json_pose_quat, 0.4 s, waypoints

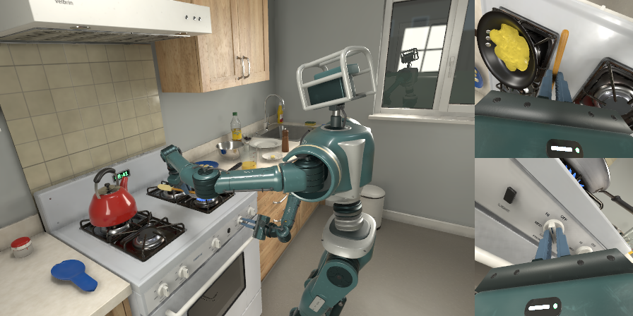R 433 11 830, 100 -2 0, -1 -58 81, 11. L 602 195 1050, 4 -36 -93, -11 92 -36, 9. Base. Camera -197 987 1574, 52 -79 -33, -84 -53 -6
{"right": {"position": [0.433, 0.011, 0.830], "rotation": [0.330, 0.632, 0.317, 0.625], "gripper": 0.011}, "left": {"position": [0.602, 0.195, 1.050], "rotation": [0.009, -0.059, 0.981, -0.185], "gripper": 0.009}, "base": [0.000, 0.000, 0.000]}

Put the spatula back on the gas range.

{"right": {"position": [0.433, 0.010, 0.831], "rotation": [0.333, 0.633, 0.314, 0.624], "gripper": 0.000}, "left": {"position": [0.598, 0.212, 1.006], "rotation": [0.010, 0.023, 0.998, -0.065], "gripper": 0.000}}
